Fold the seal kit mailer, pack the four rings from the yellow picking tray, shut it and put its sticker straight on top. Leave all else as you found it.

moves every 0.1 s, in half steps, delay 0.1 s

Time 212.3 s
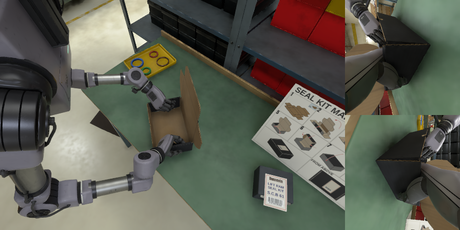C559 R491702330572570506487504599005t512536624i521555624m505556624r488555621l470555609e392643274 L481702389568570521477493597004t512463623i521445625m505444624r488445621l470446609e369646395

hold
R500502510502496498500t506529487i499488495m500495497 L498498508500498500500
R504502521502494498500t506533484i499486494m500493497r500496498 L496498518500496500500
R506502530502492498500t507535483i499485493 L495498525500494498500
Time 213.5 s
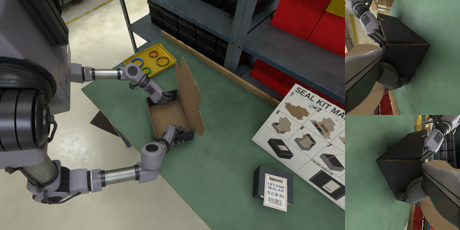C559 R494702342572568515477503597004t512536624i521554624m505555624r488555621l470555609e397646284 L478702399566570528468493594004t512463623i521445625m505444624r488445621l470446609e365645402

hold
hold
R504496499506494499500t505527489i499489496m500495498r500497499 L500506498501500494500
R507490497509488498500t502510497i500496498m500498499r500499500l500499500 L500514500500498492500
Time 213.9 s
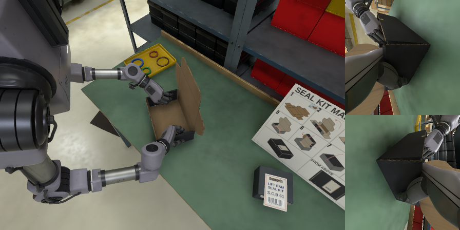C559 R494702342571568516476502597004t512536624i521554624m505555624r488555621l470555609e398646283 L478702399566570528468493594004t512463623i521445625m505444624r488445621l470446609e365645402

R507490495t500499500i500501500m500501500r500501500l500501500
R505494497505496497500 L498512498t506468485i499515493r500503499l501503499
Ri500501500m500501500r500501500l500501500 L498512498t507468484r500504498l500502499
R501494496i500499500
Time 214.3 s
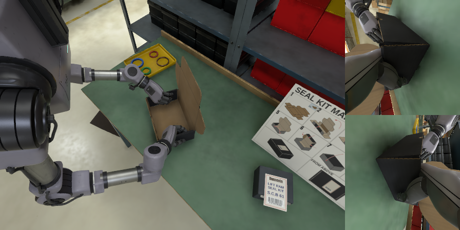C559 R495700343571568521472500596008t513534625i521556624m505557625r488557621l470556609e399646282 L478702399566569529466494594004t512463623i521445624m505444624r488444621l470446609e365645401

R501472496t499499500i500501500m500502500r500502500l500502500
R501448496t500494500i501506500m500506500r499506499l499506500
R501438496t501490500i501512500m500511500r499507499l498509500
R498438498t502489500i501516500m500512500r499511500l497512500
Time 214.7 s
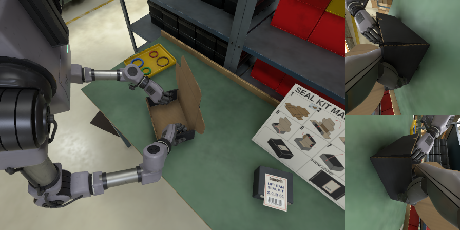C559 R495694342571567522472499596011t512533624i521559625m505559625r488559621l470559609e399646280 L479702399566569528466494594004t512463623i521445624m505444624r488444621l470446609e365645401

R498436500t502490500i501514501m500512501r499512501l498509500
R501438496502500502500t501490500i501512501m500511501r499513501l498511500
R506460481506506511500t501489500i501510501m500511501r499512500l497513500
R511478466511512523500t500489500i501510500m500511500r499512500l497514500
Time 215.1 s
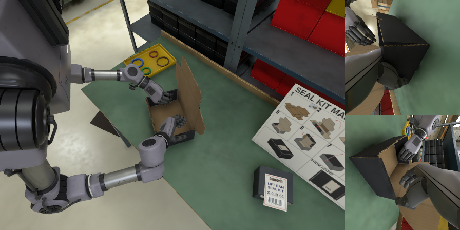C559 R495679341570568522472497596043t515519624i523577626m505576626r487575622l466573610e400646274 L479702399566569528466494594004t512463623i521445624m505444624r488444621l470446609e365645401

R513486458516514528500t500488500i501511500m500512500r499512500l497512500
R514488456516516528500t500490500i501509500m500510500r499510500l498508499
R512490455514516530500i500505500
R511490457514516530500l499502499
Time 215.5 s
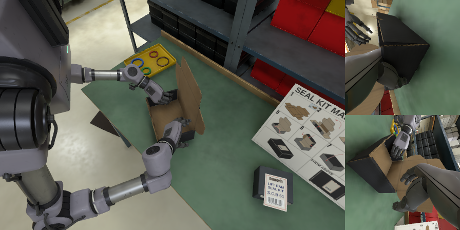C559 R498677333557579523485482597069t515505625i524590626m505589626r485589622l463588609e408643259 L479702399566569528466494594004t512463623i521445624m505444624r488444621l470446609e365645401

R514490456515516528500l500501500
R514490456515514528500l500499500
R511490457515514528500l500499500
R511490457515516528500l500501500
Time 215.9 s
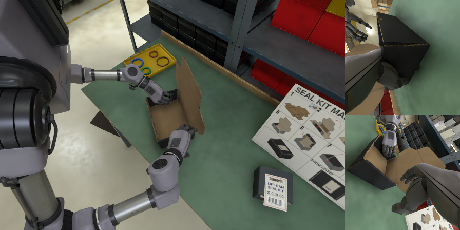C559 R500675323541587527502469595072t515503624i524590626m505591626r485590622l463589609e415638247 L479702399566569528466494594004t512463623i521445624m505444624r488444621l470446609e365645401

R511492457515516528500l500500501
R513492460515514528500
R516494465514516530500l500499500
R520494474513516527500l500502499
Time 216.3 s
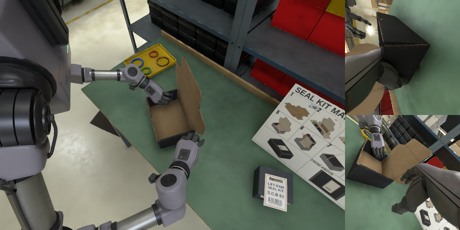C559 R502673315525591534520461590072t515503624i524590626m505591626r485590622l464587610e419633239 L479702399566569528466494594004t512463623i521445624m505444624r488444621l470446609e365645401

R522496484513514527500
R524498493515514528500
R526500503515516528500
R527502510515516528500
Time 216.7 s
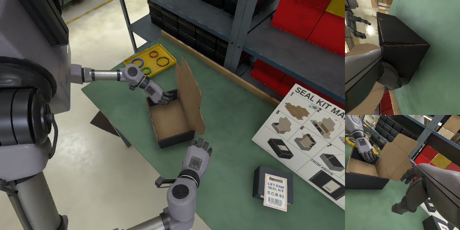C559 R506672312511591541537458583072t515503624i524590626m505591626r485590622l464586610e423633239 L479702399566569529466494594004t512463623i521445624m505444624r488444621l470446609e365645401

R530502515514516530500
R533502517514514530500
R533504519515514528500
R533504519515516528500
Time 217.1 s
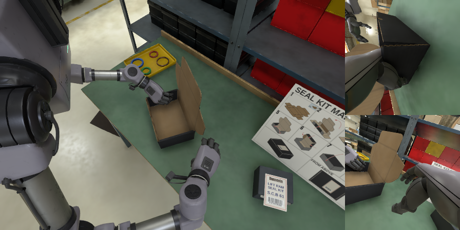C559 R512672315497586550555459573072t515503624i524590626m505591626r485590622l464586610e429638245 L479702399566569529466494594004t512463623i521445624m505444624r488444621l470446609e365645401

R531504519513516527500
R533504519515516528500
R533506519514516530500
R531504519515514528500
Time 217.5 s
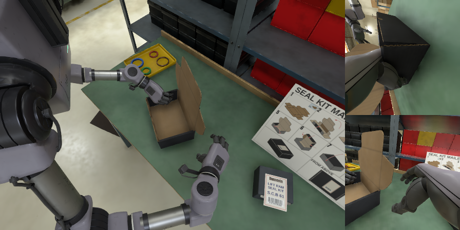C559 R519673320486578561571466561072t515503624i524590626m505591626r485590622l464586610e435642253 L479702399566569529466494594004t512463623i521445624m505444624r488444621l470446609e365645401

R531504519515514528500
R533506519515516528500
R531506519515516528500
R531506519515516528500
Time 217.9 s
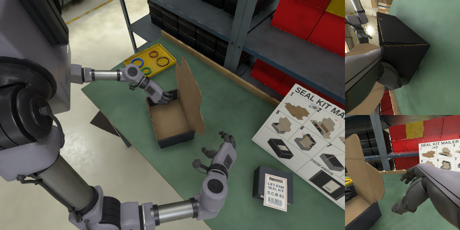C559 R527674326476564573585478548072t515503624i524590626m505591626r485590622l464586610e443644262 L479702399566569529466494594004t512463623i521445624m505444624r488444621l470446609e365645401

R531506519512516529500
R529504518513514527500
R518502510509508516500
R503502503
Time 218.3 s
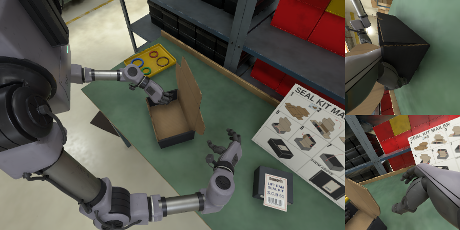C559 R533674330472551581593492537072t515503624i524590626m505591626r485590622l464586610e448645267 L479702399566569529466494594004t512463623i521445624m505444624r488444621l470446609e365645401

hold
hold
R490500527
R477500552500500502500
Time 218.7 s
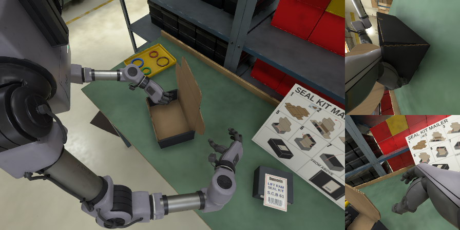C559 R533674331472551582593492536072t515503624i524590626m505591626r485590622l464586610e447645268 L479702399566569529466494594004t512463623i521445624m505444624r488444621l470446609e365645401

R464498552
R454498531
R443500508502498500500
R437502489
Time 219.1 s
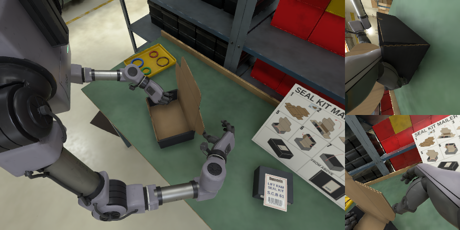C559 R526674340472551582593493536072t515504624i524590626m505591626r485590622l464586610e441647272 L479702399566569528466494594004t512463623i521445624m505444624r488444621l470446609e365645401

R433502490
R429500505500500500500
R435496527t501496500
R444494541t502494500 L498510502503500497500
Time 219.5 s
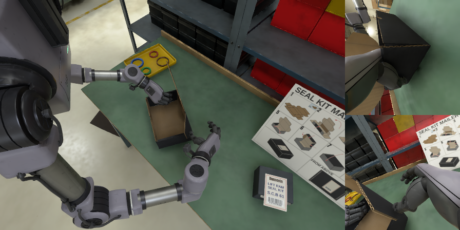C559 R513674339472550582593493537068t514508625i524590626m505591626r485590622l464586610e428648268 L479702399567569527467495594004t512463623i521445624m505444624r488444621l470445609e365645401

R466494556t502492500
R490496565
R514498566t503496500
R528500559t503499500
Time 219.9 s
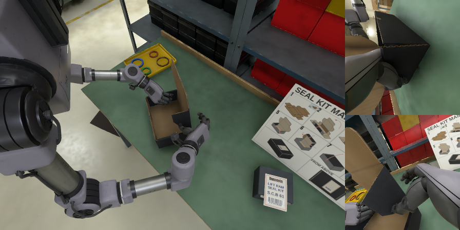C559 R505673351471550582593493537074t514501624i524590626m505591626r485590622l464586610e422650276 L479702399567569527468495594004t512463623i521445624m505444624r488444621l470446609e365645402

R534502544
R532502531t501503500
R519500516t501505500
Rt501506500
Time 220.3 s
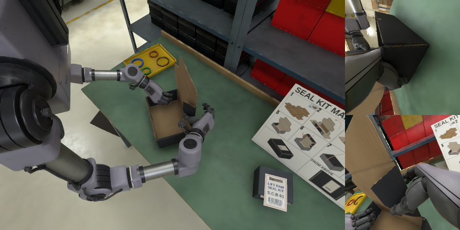C559 R512673361471550582593493537078t516498624i524590626m505591626r485590622l464586610e429651286 L479702399567569528467494594004t512463623i521445624m505444624r488444621l470446609e365645401

Rt501506500 Ll500501500
Rt500506500
hold
Rt500505501
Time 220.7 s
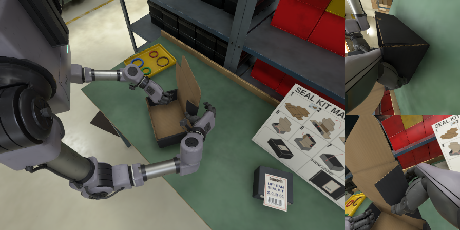C559 R512673361471550582593493537073t516502624i524590626m505591626r485590622l464586610e429651286 L479702399567569528467494594004t512463623i521445624m505444624r488444621l470445609e365645401

hold
hold
hold
hold
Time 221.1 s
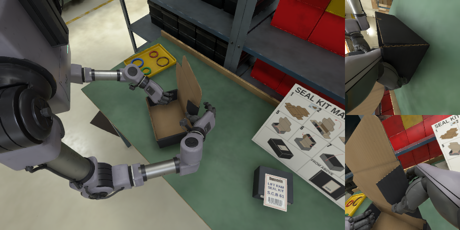C559 R512673361471550582593493537072t515504625i524590626m505591626r485590622l464586610e429651286 L479702399567569528467494594004t512463623i521445624m505444624r488444621l470445609e365645401

R506500501
R513502505
R515500505
R513500505
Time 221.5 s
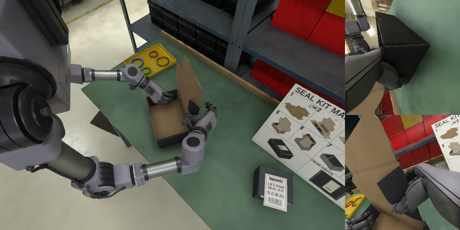C559 R514673362471550582593493537072t515503625i524590626m505591626r485590622l464586610e431651287 L479702399567569528467494594004t512463623i521445624m505444624r488444621l470445609e365645401

R508500502
Rt500503500
hold
Rt500504500
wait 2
Rt501504500
hold
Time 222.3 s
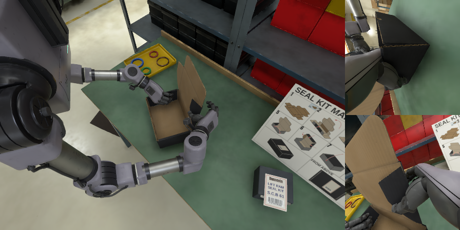C559 R515673363471550582593493537072t515503624i524590626m505591626r485590622l464587610e432651288 L479702399567569528466494594004t512463623i521445624m505444624r488444621l470445609e365645401

hold
R474500480
R448498458
R443498441
R461494434 Lt505475490i499512495m500505498r500503499
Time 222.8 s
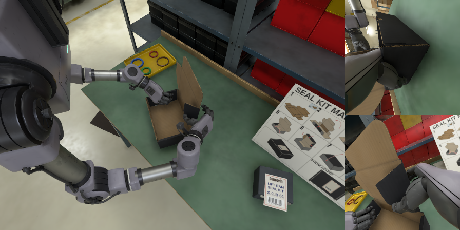C559 R507672355472550582593493537069t516506624i524590626m505591626r485590622l464587610e424650280 L479702399567569528466494594004t512463623i521445624m505444624r488444621l470445609e365645401

R483492425t499499500 L498504502497504495500t502491497i500504498m500502499r500501500l500501500
R502490423t499497500 L499496504495508495500t500501500i500499500m500499500r500499500l500499500
R506486424 L501490506493510494500
R502484423 L500486508493510494500i500499500m500499500r500499500l500498500
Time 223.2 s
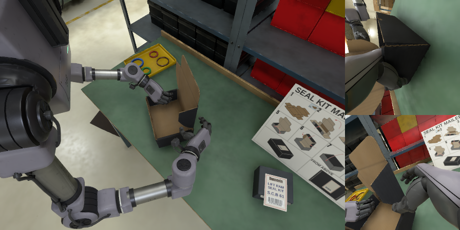C559 R506670338471550582593493537071t515504624i524590626m505591626r485590622l464587610e422646263 L479701400569569523470498596008t512466624i521444624m505443624r488443621l470444609e365645404

R502480425 L501492504497506495500t500499499i500499500m500499500r500499500l500499500
R501482429 L502492502t500499499i500498500m500498500r500498500l500498500
R500488453 L500472498t501504499i501493500m500493500r499494499l499497500
L498450500t503508499i501488500m500488500r499489500l498492500
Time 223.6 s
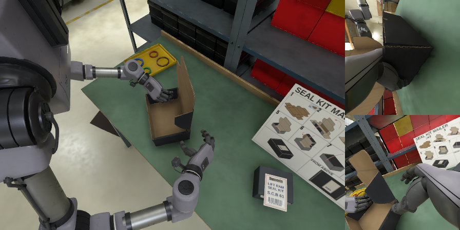C559 R506666323471550582593493537072t515504624i524590626m505591626r485590622l464587610e423640249 L479697400571568520473500596015t512469624i522440625m505440624r488440621l470442609e365644406

L499438504t504509500i501486500m500488500l497488500
L500436502t504507500i501489500m500494500
L500438498t503504501i500496501m500499501
L500442498t501501501i500502501
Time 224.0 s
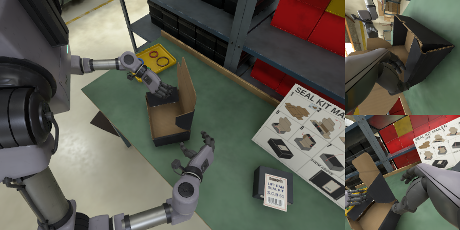C559 R506666324471550582593493537072t515504624i524590626m505591626r485590622l464587610e423640249 L479685400571568520473500596036t516478624i523426625m505429624r487431622l467431609e363643410

L500464500t499498501i500505501
L500488500m500501500
Lt499497500i500502500
hold
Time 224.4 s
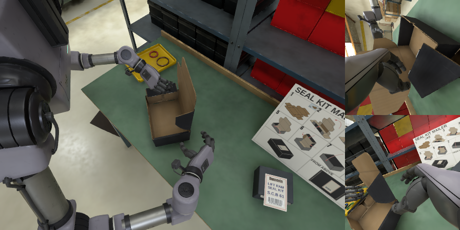C559 R506666324471550582593493537072t515504624i524590626m505591626r485590622l464587610e423640249 L479679400571568520473500596032t515477625i522430626m505430625r487431622l467430609e362642415

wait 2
Lt500501500i500498500
Lt500508501i501490502m500509494r500505498l500501500
Lt499521502i502477502m500522478r502521485l503514495
Lt500531499i503472500m500523463r502528467l506529480
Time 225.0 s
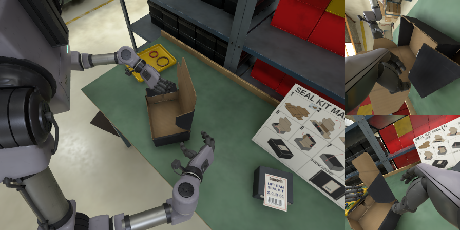C559 R506666324471550582593493537072t515504624i524590626m505591626r485590622l464587610e423640249 L479679400571568520473500596039t515484626i523420628m505441618r488438618l468433609e362642414

Lt500528497i502475497m500516459r501524453l506530462
Lm500505471r500508462l503518458
Lt500508498m500500487r500502480l501505472
Lm500500495r500501494
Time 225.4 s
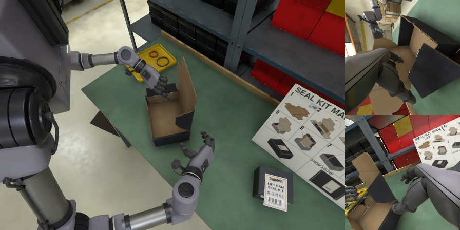C559 R506666324471550582593493537072t515504624i524590626m505591626r485590622l464587610e423640249 L479679400571568520473500596070t515511623i526396625m505456576r489460570l473463564e362642414

Lr500500496l500500496
Ll500499497 B499500500
B492497500
B479491501
